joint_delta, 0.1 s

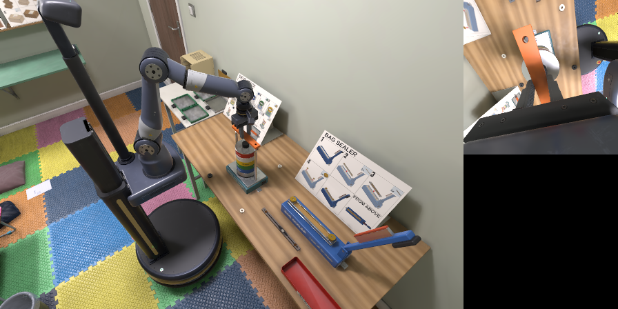R joints 28 25 84 0 71 62, 445 -207 308, 0 0 -100, -100 0 0, 27. Torso joints 535. Base. Camera -30 -898 1051, 34 60 -72, 83 -55 -6

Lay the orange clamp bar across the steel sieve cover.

R501506509500484499487 B500500500
